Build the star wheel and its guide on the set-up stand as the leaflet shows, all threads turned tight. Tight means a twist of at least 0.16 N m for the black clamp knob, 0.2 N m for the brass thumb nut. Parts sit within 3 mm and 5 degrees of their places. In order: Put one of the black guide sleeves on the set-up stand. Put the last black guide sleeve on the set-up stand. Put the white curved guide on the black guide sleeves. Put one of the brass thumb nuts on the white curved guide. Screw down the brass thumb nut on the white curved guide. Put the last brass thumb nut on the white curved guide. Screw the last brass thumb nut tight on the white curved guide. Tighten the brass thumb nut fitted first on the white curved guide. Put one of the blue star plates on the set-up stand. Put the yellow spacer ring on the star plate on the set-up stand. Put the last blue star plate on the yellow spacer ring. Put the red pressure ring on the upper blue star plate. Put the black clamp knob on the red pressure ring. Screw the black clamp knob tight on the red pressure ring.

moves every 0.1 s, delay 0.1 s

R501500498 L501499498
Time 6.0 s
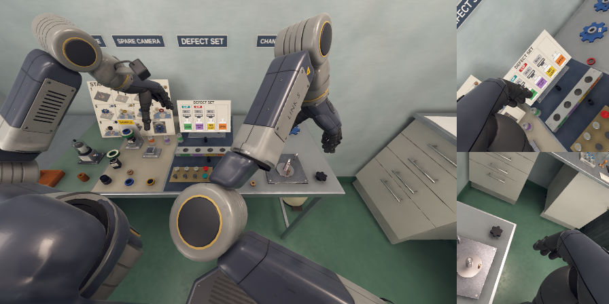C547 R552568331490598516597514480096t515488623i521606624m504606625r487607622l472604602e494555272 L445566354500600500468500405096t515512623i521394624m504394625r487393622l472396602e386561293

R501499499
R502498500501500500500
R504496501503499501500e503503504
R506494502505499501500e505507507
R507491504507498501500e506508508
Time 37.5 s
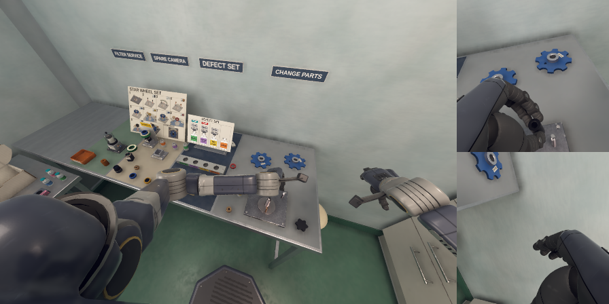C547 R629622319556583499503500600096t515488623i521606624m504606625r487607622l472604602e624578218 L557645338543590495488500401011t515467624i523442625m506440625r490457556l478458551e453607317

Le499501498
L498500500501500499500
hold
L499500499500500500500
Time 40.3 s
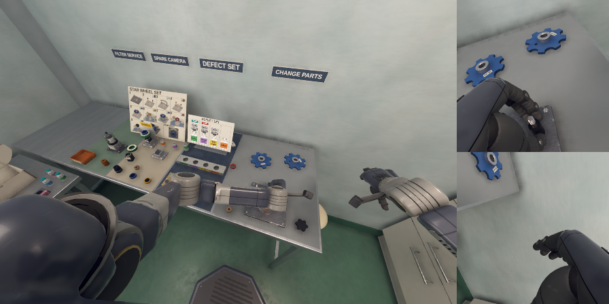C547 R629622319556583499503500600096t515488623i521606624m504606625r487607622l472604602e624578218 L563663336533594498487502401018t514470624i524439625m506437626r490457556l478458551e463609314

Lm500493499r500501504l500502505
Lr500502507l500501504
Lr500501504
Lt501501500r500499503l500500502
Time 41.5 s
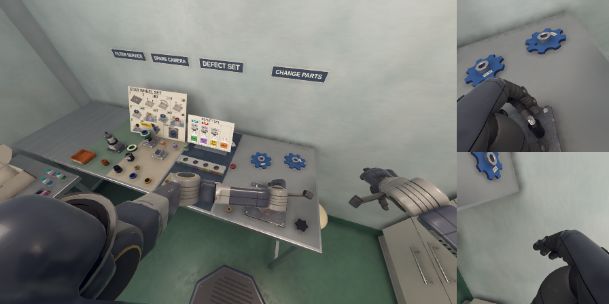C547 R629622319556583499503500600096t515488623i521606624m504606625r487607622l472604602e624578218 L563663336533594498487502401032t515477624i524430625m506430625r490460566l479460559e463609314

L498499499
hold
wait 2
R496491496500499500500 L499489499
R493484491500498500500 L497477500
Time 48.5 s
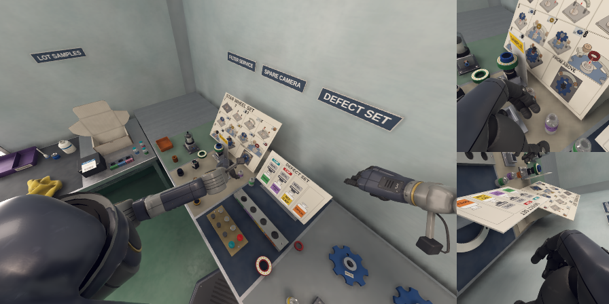C547 R606609316531583547416500555035t515512625i516580625m506543574r490540566l478539560e623568204 L507644356552583521536500407039t515480624i524426625m506426625r490460566l479461560e417616293

R486503524501463500500t500499500i500497500e505515551
R486506524501464500500t501512498i501483497m500500498r500500498l501500498e503507555
R487514524501465500500t500502500i500498500m500501500r501500500l501500500e499504558
R488525521501468500500t501516497i501487497m500500499r500500499l501500499
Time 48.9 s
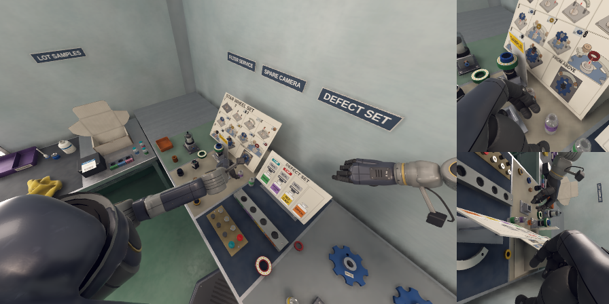C547 R599611327501583556400499503024t515518624i516571625m506543574r490540565l478539559e625575225 L507644356552583521536500407039t515480624i524426625m506426625r490460566l479461560e417616293

R492539514500478499500t499497500i499507501m500500501r500500501l500500501
R496549507500489499500e490519524
R499552501500496499500t499492501e490521511
R500552498e490522506
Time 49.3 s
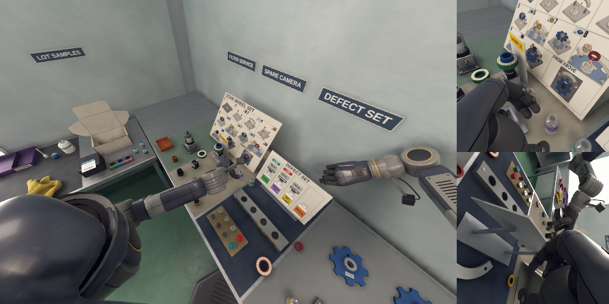C547 R595627334482582553405499469018t515524624i516570625m506543574r490540566l479539559e622581242 L507644356552583520536500407039t515480624i524426625m506426625r490460566l479461560e417616293

R499553498e489523506
R499552499e488522508
R500548500e488519510
R500540499e489515510
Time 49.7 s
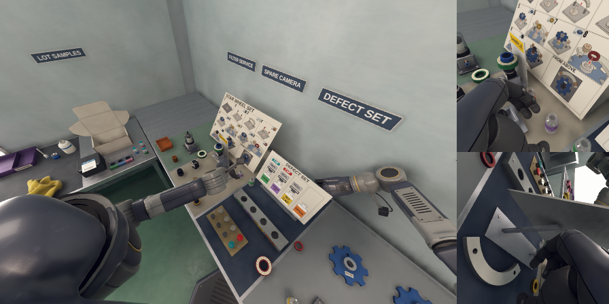C547 R595650334481583553405500468023t515520624i515573625m506543574r490540566l479539560e617591245 L507644356552583521536500407039t515480624i524426625m506426625r490460566l479461560e417616293

R499525499
R499512499
hold
hold
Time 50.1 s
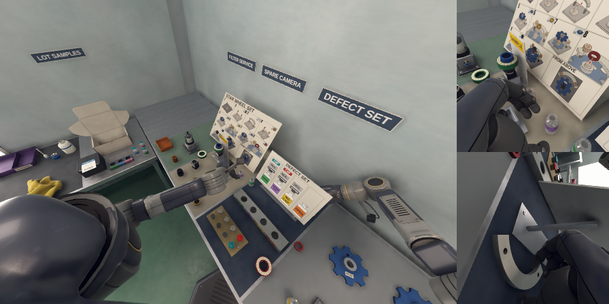C547 R595663334482583553405500468023t515520624i515573625m506543574r490540566l479539560e614596247 L507644356552583521536500407039t515480624i524426625m506426625r490460566l479461560e417616293

R500499499
hold
R499501499500499500500
R499507497
R498512496500499500500
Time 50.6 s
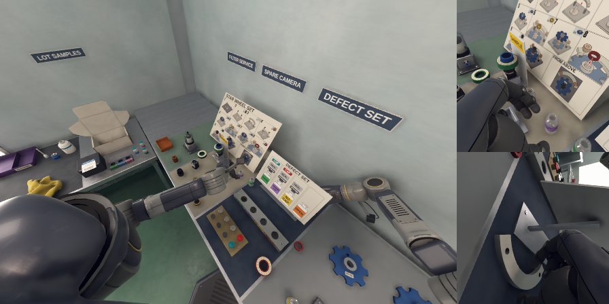C547 R595664334482583553405500467023t515520624i515573625m506543574r490540566l479539560e614596248 L507644356552583521536500407039t515480624i524426625m506426625r490460566l479461560e417616293

R498512497
R499509498
R500505499
R499501499
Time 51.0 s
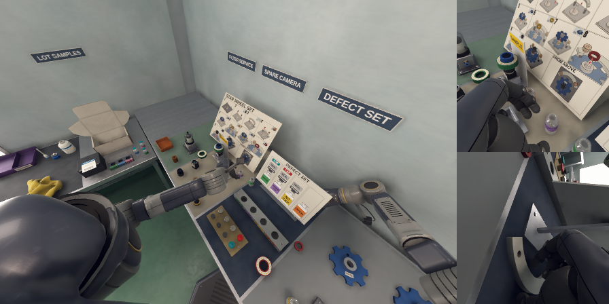C547 R594669333481583553406500467023t515520624i515573625m506543574r490540566l479539560e612599249 L507644356552583521536500407039t515480624i524426625m506426625r490460566l479461560e417616293

hold
Rt500505500i500496500
hold
Ri500496500
Rt501504500i500495500
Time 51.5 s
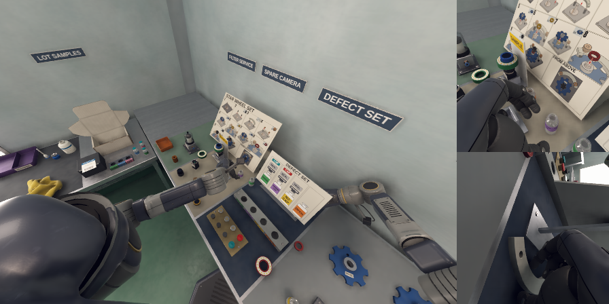C547 R594669333481583553406500467019t514523624i515572625m506543574r490540566l479539560e612599249 L507644356552583521536500407039t515480624i524426625m506426625r490460566l479461560e417616293

Ri500495500
Rt500503500i500495500
Rt500504500i500494500
Ri500494500
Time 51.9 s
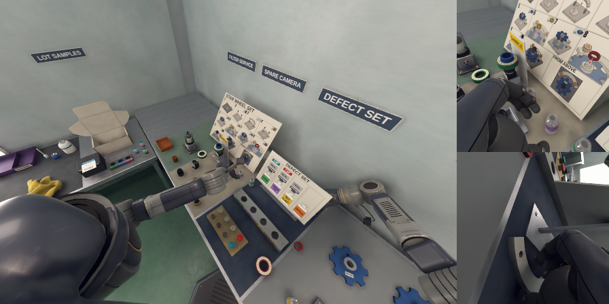C547 R594669333481583553406500467014t515526624i515568626m506543574r490540566l479539560e612599249 L507644356552583521536500407039t515480624i524426625m506426625r490460566l479461560e417616293

Rt501504500i501494500
Rt501501500i501496499
Rt501510497i502488496m500500499r500500499l500500499
Rt502518494i503480493m500500497r500500497l501500497
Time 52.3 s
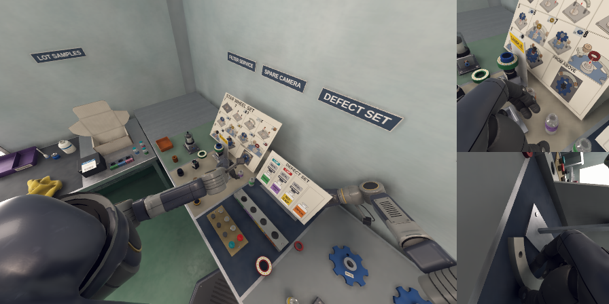C547 R594669333481583553406500467010t515528624i515564626m506543574r490540566l479539560e612599249 L507644356552583521536500407039t515480624i524426625m506426625r490460566l479461560e417616293

Rt502523492i504477491
Ri504478492m500500497r500500497l501501497
Rm500500497r500500497l501500497
Rm500500497l500500498
R500500499m500500497r500500497l500500498
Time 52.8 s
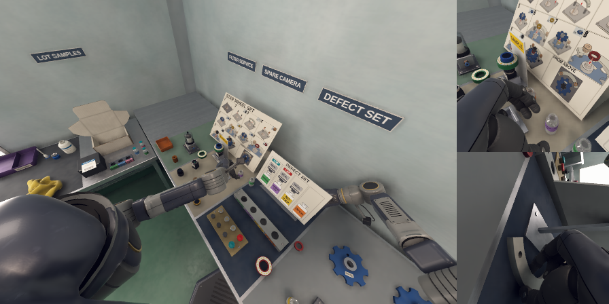C547 R594669333481583553406500467008t515530624i516563625m506544569r490540561l479539555e612599249 L507644356552583521536500407039t515480624i524426625m506426625r490460566l479461560e417616293

hold
Rm500500497r500501497l500501498
R500497499
R500486499m500500497r500501498l500501498
R500473503501503500500t502517495i502482494m500501497e509490493
R503461513501514500500t502511497i501488496r499501498l500501499e512487488
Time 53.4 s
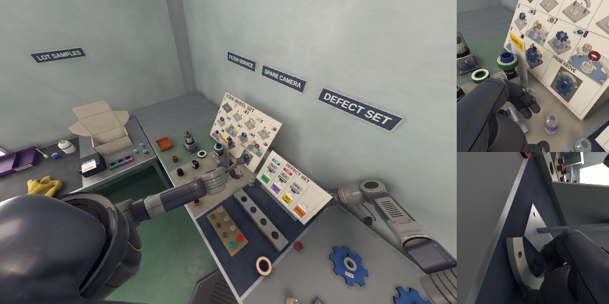C547 R595667333481583553406500467008t515530624i516563625m507544565r490541558l479540552e612598248 L507644356552583520536500407039t515480624i524426625m506426625r490460566l479461560e417616293

R507455522500525500500l500501499e512487486
R509455529500531500500t502514496i502486495r500501499e511486489
R508464529501530500500t502516495i503483495r500502500e508487494
R506481521501522501500t502518494i503481494e504493499
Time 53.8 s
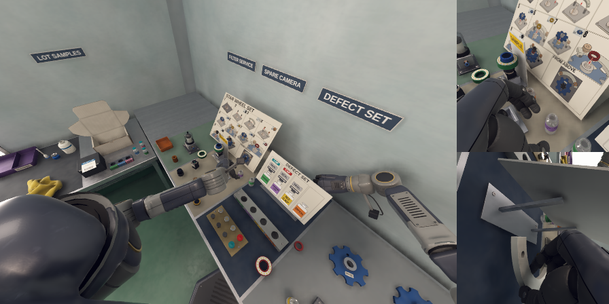C547 R598649342499583556400500498009t515530624i515563625m507545563r490542556l478542551e618592242 L507644356552583521536500407039t515480624i524426625m506426625r490460566l479461560e417616293

R503494512501513501500t502521493i504479492
R501500505500506500500t502522492i504478491
hold
hold
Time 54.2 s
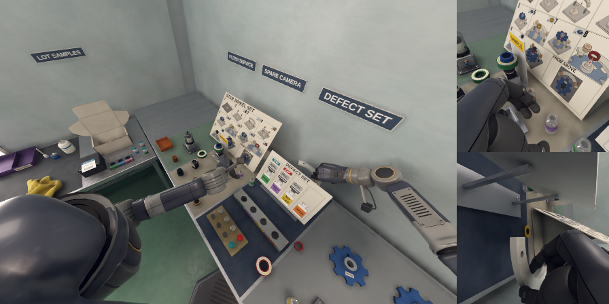C547 R601644348511583555402500521009t515530624i517563625m507545563r490543556l478542551e619590242 L507644356552583520536500407039t515480624i524426625m506426625r490460566l479461560e417616293

R499499498501500500500t503522493
B498500496
B492500486
B485499472
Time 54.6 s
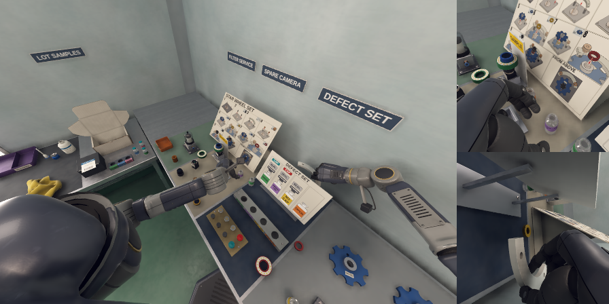C547 R601644348512582555402499521009t515530624i518563625m507545563r490543556l478542551e619590241 L507644356552583520536500407039t515480624i524426625m506426625r490460566l479461560e417616293

B478499459
B472499448
B466499439
Rt505522492 B462500432
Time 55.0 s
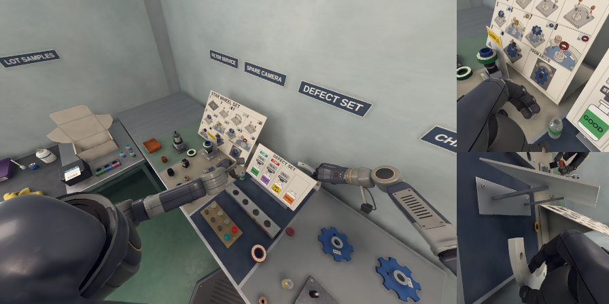C547 R600644348512582555402500521009t515530624i518563625m507545563r490543556l478542551e619590240 L507644355552583520536500407039t515480624i524426625m506426625r490460566l479461560e417616292

B460500428
Rt504518494i500483494r500500499 B460500425
Rt502511497i499489497 B460500425
Rt502510497i500491497 B461500428
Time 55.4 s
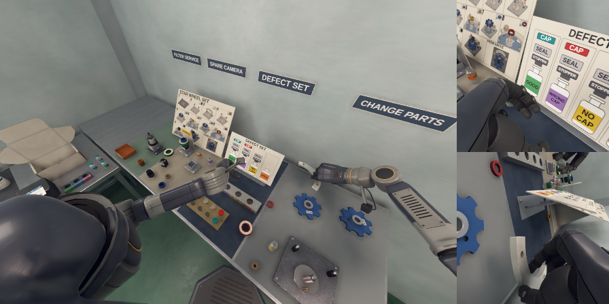C547 R601644348512582556402499521009t517530624i517563625m507545563r490543556l478542551e619590242 L507643356552583521536500407039t515480624i524426625m506426625r490460566l479461560e417616293

Rt500510497 B463500433
B467500439
B472500448
B478499460
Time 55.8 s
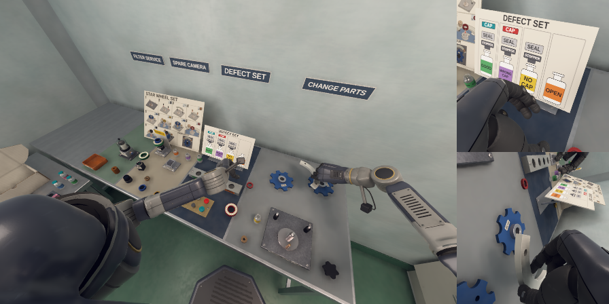C547 R601644349511582556402499521009t517530624i515564625m507545563r490543556l478542551e618590242 L507643356552583521536500407039t515480624i524426625m506426625r490460566l479461560e417616294

B485499472
B492500485
hold
Rt499509498i501489497
